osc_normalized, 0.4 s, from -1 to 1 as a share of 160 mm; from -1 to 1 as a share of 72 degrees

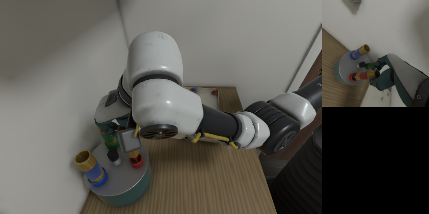R 670 -283 1026, -12 -21 -97, 87 -50 0, 23, tips 16 28 124, 24 66 125, 6 66 125, -10 43 56, -22 42 51. Base. Camera 649 -4 1325, -20 -72 -67, -93 34 -9

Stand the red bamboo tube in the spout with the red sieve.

[-0.002, 0.001, -0.036, 0.000, 0.000, 0.000, 0.82, 0.000, 0.000, 0.000, 0.000, 0.000, 0.000, 0.000, 0.000, 0.000, 0.000, 0.000, 0.000, 0.000, 0.000, 0.000, 0.000, 0.000, 0.000]
